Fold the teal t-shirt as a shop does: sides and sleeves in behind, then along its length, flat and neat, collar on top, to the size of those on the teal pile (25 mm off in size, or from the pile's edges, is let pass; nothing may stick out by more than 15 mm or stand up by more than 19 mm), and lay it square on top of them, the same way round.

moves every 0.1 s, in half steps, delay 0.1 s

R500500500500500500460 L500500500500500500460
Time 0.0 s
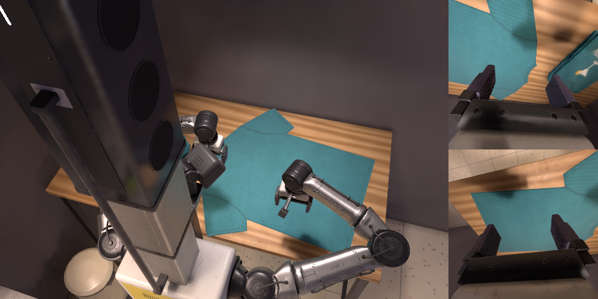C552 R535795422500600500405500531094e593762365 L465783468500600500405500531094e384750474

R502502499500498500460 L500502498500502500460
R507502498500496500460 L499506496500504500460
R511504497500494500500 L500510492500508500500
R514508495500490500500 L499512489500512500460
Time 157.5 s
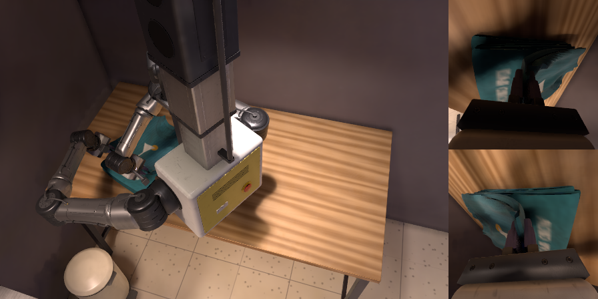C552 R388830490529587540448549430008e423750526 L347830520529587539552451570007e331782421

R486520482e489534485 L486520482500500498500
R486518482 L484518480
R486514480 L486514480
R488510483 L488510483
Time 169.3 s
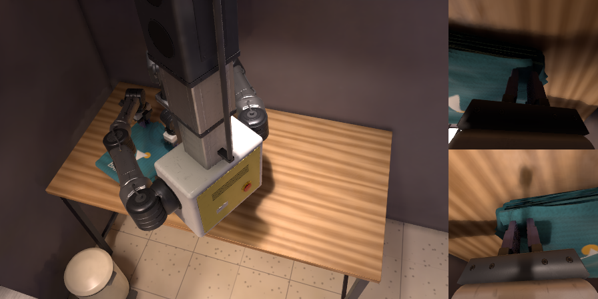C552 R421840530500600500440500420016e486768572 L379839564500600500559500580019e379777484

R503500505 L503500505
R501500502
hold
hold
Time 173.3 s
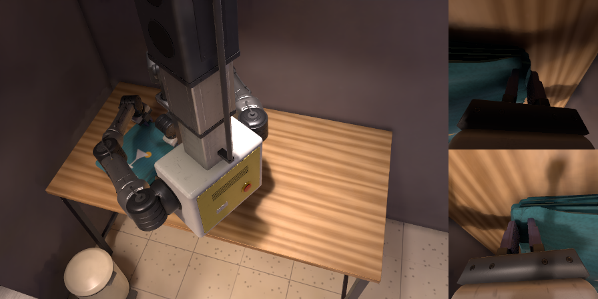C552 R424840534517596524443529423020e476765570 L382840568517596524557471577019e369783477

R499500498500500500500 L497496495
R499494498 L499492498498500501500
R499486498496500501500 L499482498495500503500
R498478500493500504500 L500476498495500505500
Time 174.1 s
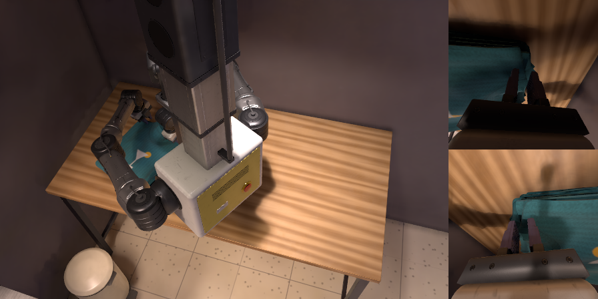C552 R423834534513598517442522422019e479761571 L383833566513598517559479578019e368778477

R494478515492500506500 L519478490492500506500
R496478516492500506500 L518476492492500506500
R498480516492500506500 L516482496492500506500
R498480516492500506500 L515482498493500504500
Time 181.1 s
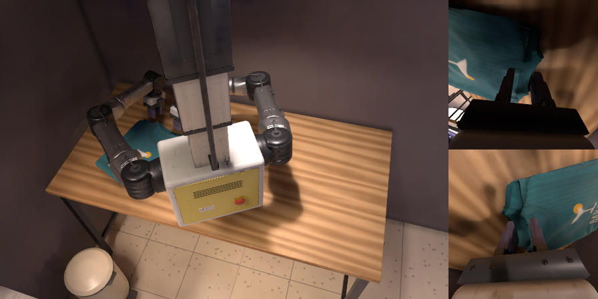C552 R424827546478593470445463426026e514774549 L393827567483596476557529577032e359769508

R502508507475500518500 L503508503482500514500
R503508505475500518500 L503510503482500516500
R503510505474500520500 L503512503482500516500
R503512505472500522500 L505512503480500514500
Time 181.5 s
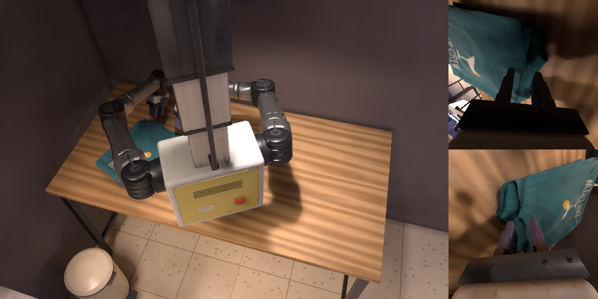C552 R425829547464579451453439436026e520785547 L394830568471588462552548571032e372771515

R503512505472500522500 L503512503480500514500e557502520
R501512504474500520500e503536486 L503512503482502514500e559496519
R500512502477500517500 L501510504486502513500
R500512502480500516500 L501510502489500510500
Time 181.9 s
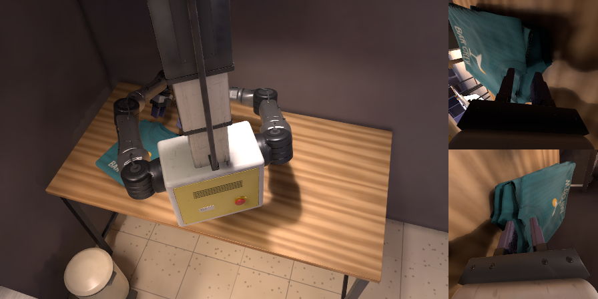C552 R425831548454564438462423449026e521792544 L395832569464579451548561563032e382771518

R500514500482500514500 L500514500490500508500
R500514500484500513500 L500514498492500506500
R498512500487500509500 L500512498495500505500
R496512499488500507500 L499510498495500505500
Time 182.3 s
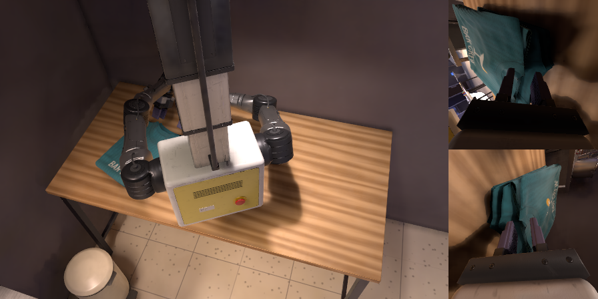C552 R425834548448550430471413460026e520799541 L395835569460574446544567559032e390775520

R495512497490500508500 L497512497495500505500
R497510495492502506500 L497512495
R497510495 L495508495498500501500
R495506497 L495504497
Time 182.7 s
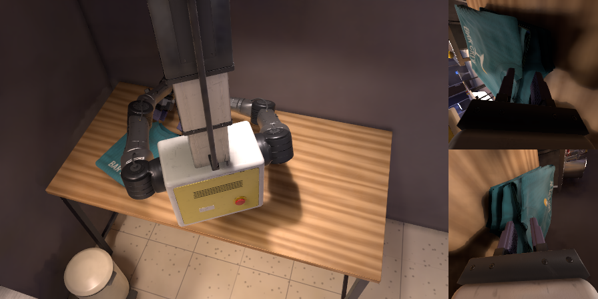C552 R424837548446542427475409466026e518803539 L395837568458571443542570557032e393777520

R493504494 L495504495
R496504493 L494504492
R494504492 L494502492
R494502492 L496502493
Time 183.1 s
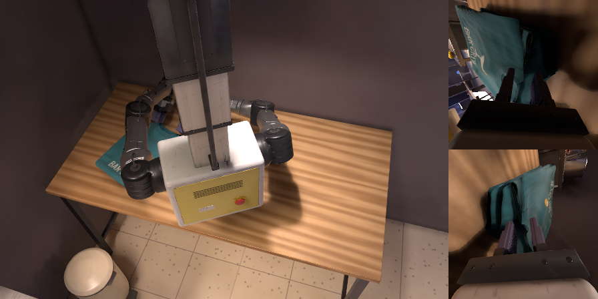C552 R423838546446542428475409466026e517803538 L393838566458570443542571556032e391778519

R496502493 L496502493
R496502493 L494500492e485488501
R496500493 L495500495e493484502
R495500495 L497500497
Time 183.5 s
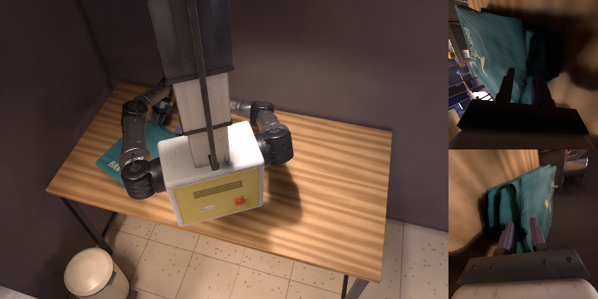C552 R422838545446542428475409466026e517804538 L392838565458570443542571557032e388776519

L499500498
R499500498 L499500498
hold
hold
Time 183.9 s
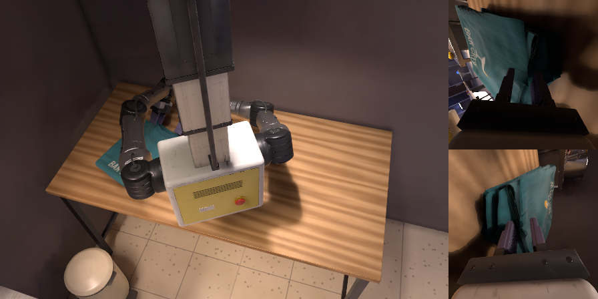C552 R421838544446542428475409466026e517804538 L392838564458570443542571557032e387775519

hold
R499502498500498500500 L499500498
R497502495 L497500495502502500500
R494500492 L495500495
R492500490 L495500495500500500500
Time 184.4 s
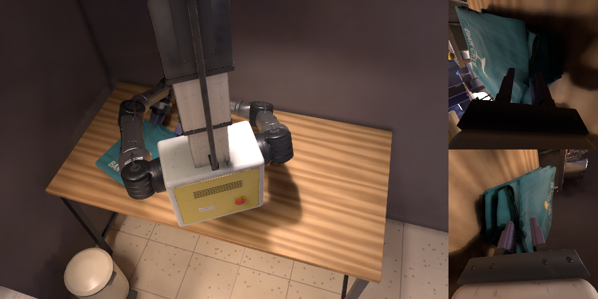C552 R421838543446542427475409466026e516804538 L391838564457571444542571557032e386775519

R492498490 L495498495
R494498492 L495498495
R495496495 L495498495
R495496495 L497498497
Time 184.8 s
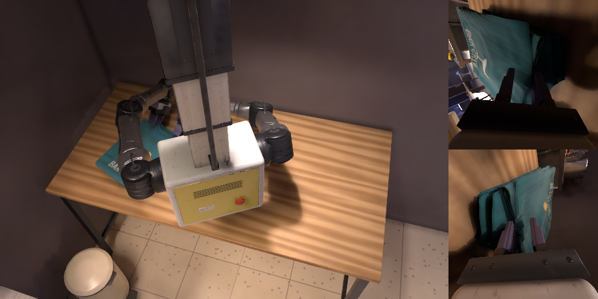C552 R419838541446542427475409466026e516805538 L390838562457571444542571557032e383774518

hold
L500498500
hold
hold
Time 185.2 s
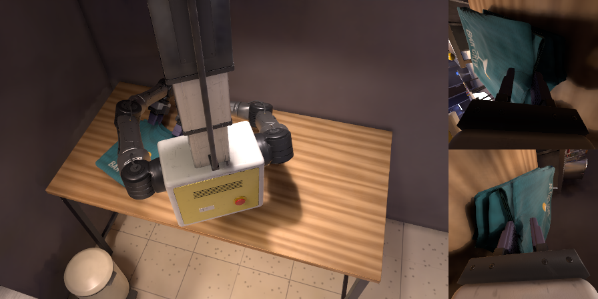C552 R419838541446542427475409466026e515805538 L390838562457571444542571557032e382774518

R500500498500500500496 L500500500500500500496
hold
R500500500
hold
R500500500500500500496
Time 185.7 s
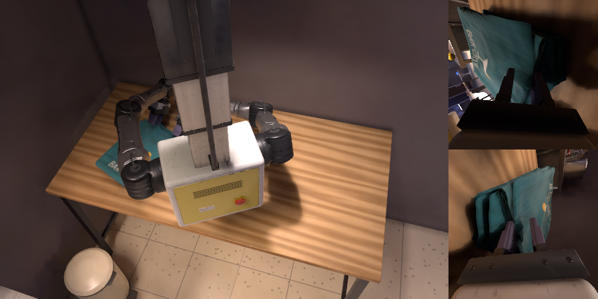C552 R419838541446542427475409466023e516805538 L390838562457571444542571557032e382774518

hold
R500500500500500500496 L500502498500500500496
hold
R500500500500500500496 L500500500500500500496
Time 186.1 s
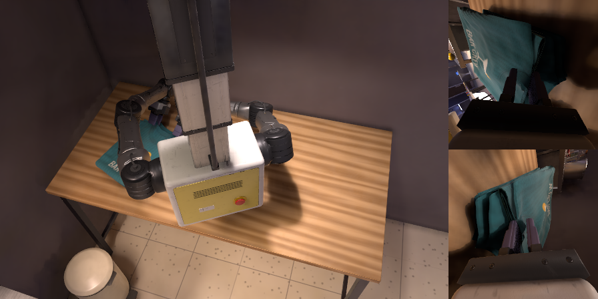C552 R419838541446542427475409466015e516805538 L390838562457571444542571557024e382774518

hold
R500500500500500500497 L500500500500500500496
L500500500
R500500500500500500497 L500500500500500500496
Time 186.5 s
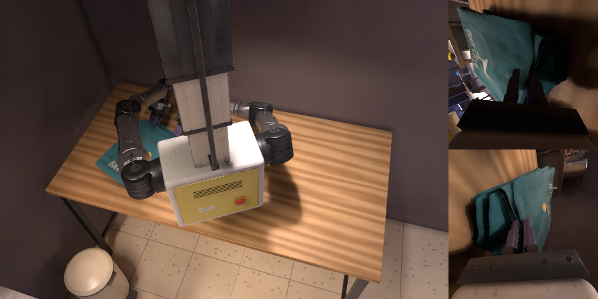C552 R419838541446542427475409466006e516805538 L390838562457571444542571557016e382774518

hold
L500500500500500500497
hold
L500500500500500500497
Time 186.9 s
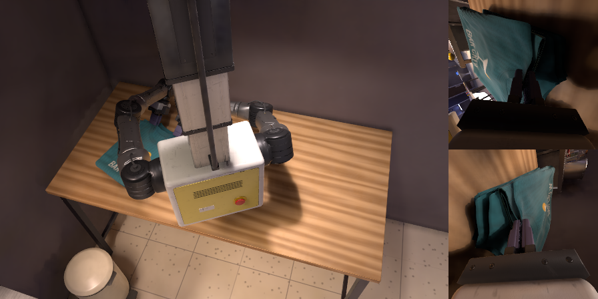C552 R419838541446542427475409466003e516805538 L390838562457571444542571557008e382774518

R500500500500500500506
L500500500500500500497
hold
hold
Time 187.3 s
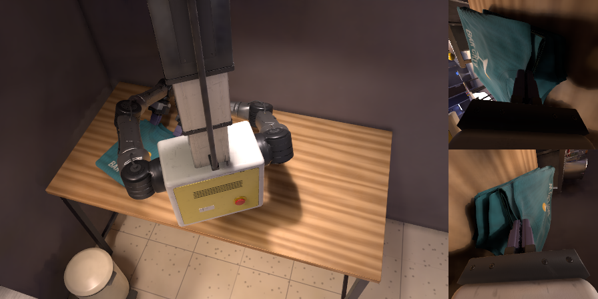C552 R419838541446542427475409466003e516805538 L390838562457571444542571557002e382774518

L500500500500500500506
hold
hold
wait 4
R501500502 L501500502
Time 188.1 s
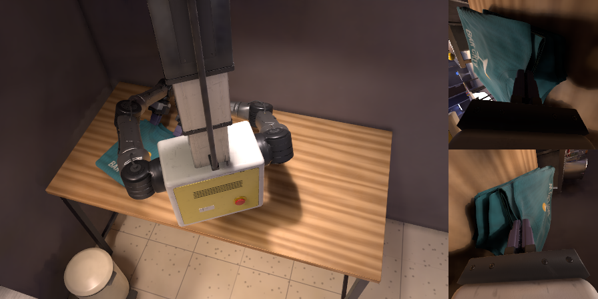C552 R419838541446542427475409466003e516805538 L390838562457571444542571557003e382774518

R503500505500502502500
R504498507 L503498505
R504498507 L504498507
R504498509 L504498509
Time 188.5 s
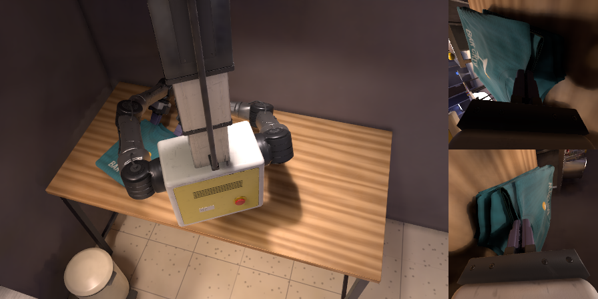C552 R420837542445542427475409466003e516805537 L391838563458571444542571557003e383774518

R506500510 L504498509
R504500507e500490506 L502498507
R503500505e500490506 L503500505
R501500504e500498502
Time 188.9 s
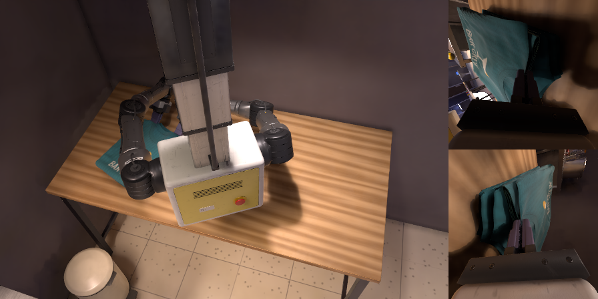C552 R420837543445542427475409466003e516804538 L391837565458571444542571557003e386775519

hold
hold
hold
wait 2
R500500500500500498516 L500500500498498500516
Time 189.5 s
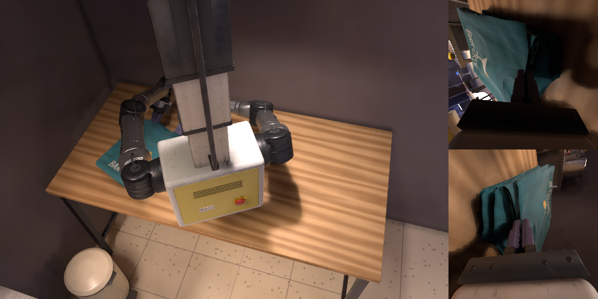C552 R421837544445542427475409466003e516804538 L391837565457571444542571557003e386775519

hold
R501498502 L502500500
L501500502
L501498502
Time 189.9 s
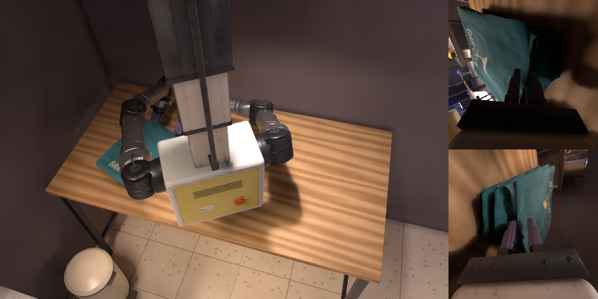C552 R421837544446542428474409466019e516803539 L392837565458570443542571557018e387775519

R501500502
L501498502
R501498502 L501500502
hold
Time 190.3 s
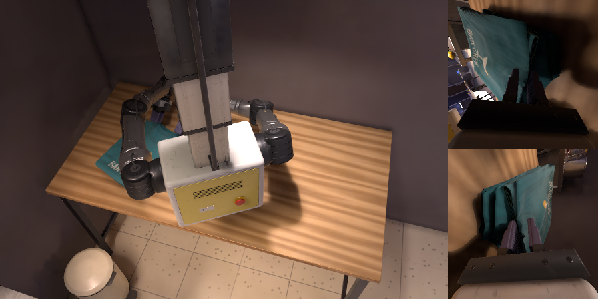C552 R421837544446542428474409466019e516803539 L392837565458570443542571557019e388775519

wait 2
R500498498500498500500 L500498500
R499496498 L498496500502502500500
R497494497 L498496501
R495494495 L496496501
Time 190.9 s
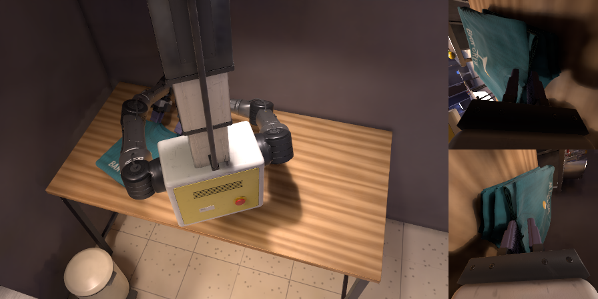C552 R421837544446542427475409466019e516803539 L392837565458571443542571557019e387775519

R497498495
R497500495 L496498499
R496498493
R496498493
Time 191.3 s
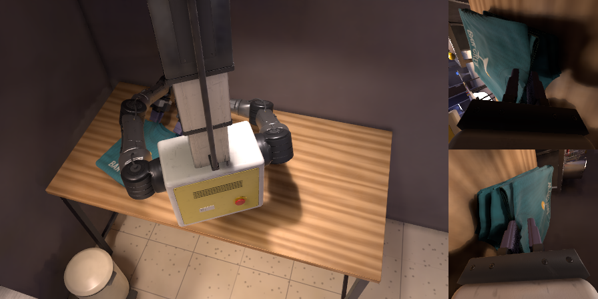C552 R420836543446542427475409466019e516803539 L391836566457571444542571557019e387774519

hold
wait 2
R500500500500500500493 L500500500500500500493
hold
hold
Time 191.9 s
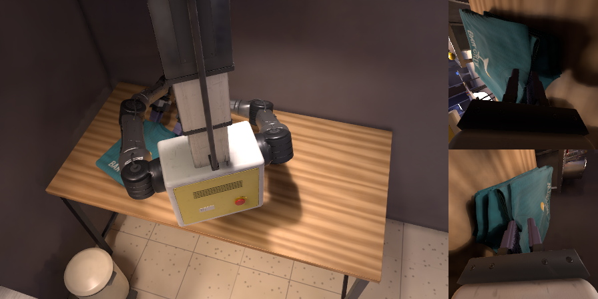C552 R420836542446542427475409466019e516803539 L391836565457571444542571557019e386774519

hold
R500500500500500500496 L500500500500500500496
hold
R500500500500500500497 L500500500500500500497
